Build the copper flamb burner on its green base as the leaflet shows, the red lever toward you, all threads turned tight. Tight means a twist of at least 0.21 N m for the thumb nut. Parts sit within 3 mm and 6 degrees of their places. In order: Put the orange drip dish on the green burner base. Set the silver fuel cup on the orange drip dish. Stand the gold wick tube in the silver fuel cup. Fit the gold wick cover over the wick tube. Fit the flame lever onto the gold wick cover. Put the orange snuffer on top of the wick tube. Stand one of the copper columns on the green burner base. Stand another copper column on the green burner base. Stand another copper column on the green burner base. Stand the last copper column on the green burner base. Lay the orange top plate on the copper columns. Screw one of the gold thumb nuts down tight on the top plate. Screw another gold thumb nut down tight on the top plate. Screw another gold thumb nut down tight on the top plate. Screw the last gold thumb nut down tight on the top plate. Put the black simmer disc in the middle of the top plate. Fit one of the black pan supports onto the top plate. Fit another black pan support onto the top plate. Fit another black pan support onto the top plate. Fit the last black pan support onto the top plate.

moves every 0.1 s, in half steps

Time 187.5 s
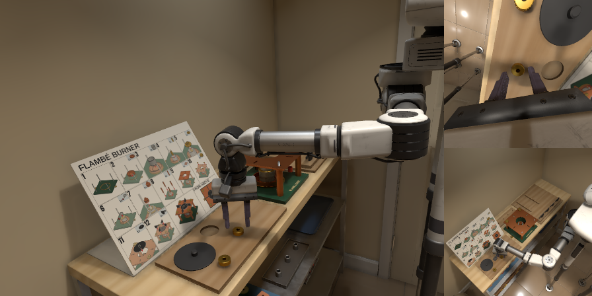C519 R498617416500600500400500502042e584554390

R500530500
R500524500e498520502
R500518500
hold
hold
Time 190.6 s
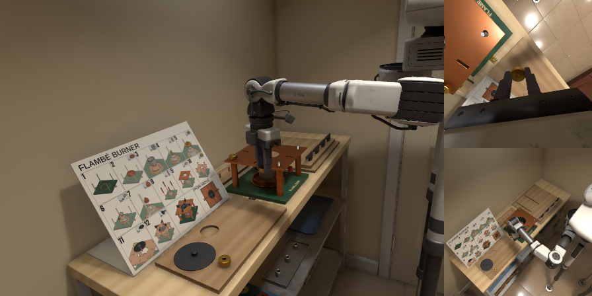C519 R522591447500600499551499414028e589537389

R539476550500398500500
R539478550502400500500
R539482550502400500500
R539488548502402500500
R535494546500410498500
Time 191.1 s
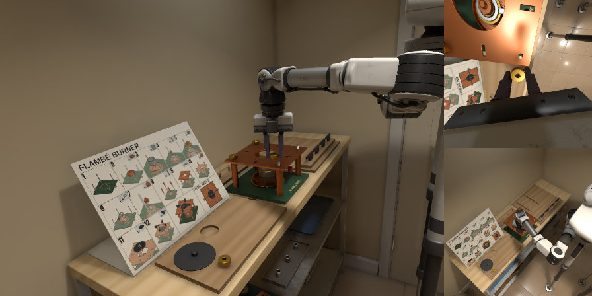C519 R532586460500600499599500484028e590526392

R526506535500430498500
R518514524500454500500
R509512511500476500500
hold
hold
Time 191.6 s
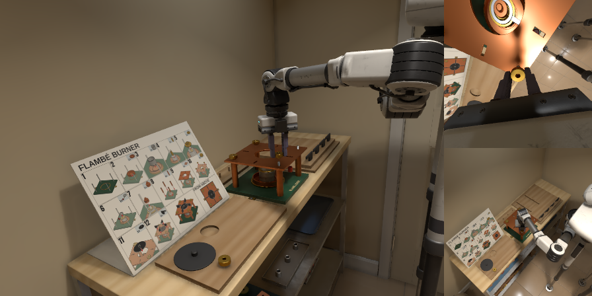C519 R535588464500600499599500513028e589521394

hold
R498506498
R500514496502500500500
R500522498
R500524500
R500520500
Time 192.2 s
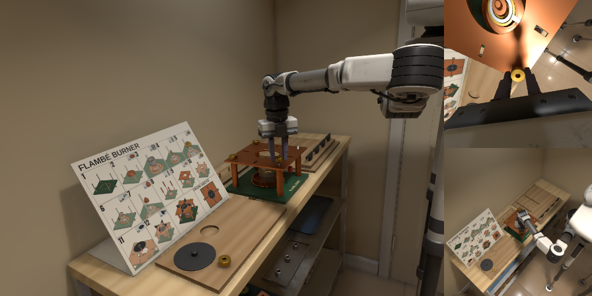C519 R535592464500600500599500513028e589523393

R500514500
R500506500
R500504500
hold
hold
R500504500500548500500e497522494
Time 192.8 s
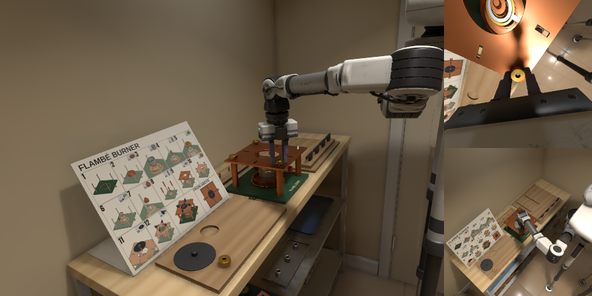C519 R535593464500600500599500511028e589524393

R500504500500596500500
R500504500500622500500
R500504500500626502500
R500504500500626502500
R500504500500626500500e493540493
